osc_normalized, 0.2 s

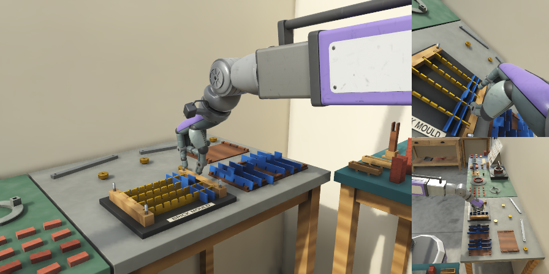R 716 97 67, 1 -1 -100, 99 15 1, 16, tips 15 23 122, 15 72 123, 6 36 86, -9 31 77, -18 32 69. Base. Camera 70 438 337, 83 -49 -27, -51 -86 -1

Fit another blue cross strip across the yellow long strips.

[0.036, -0.252, 0.028, 0.000, 0.000, 0.000, 0.63, 0.000, 0.000, 0.000, 0.000, 0.000, 0.000, 0.000, 0.000, 0.000, 0.000, 0.000, 0.000, 0.000, 0.000, 0.000, 0.000, 0.000, 0.000]
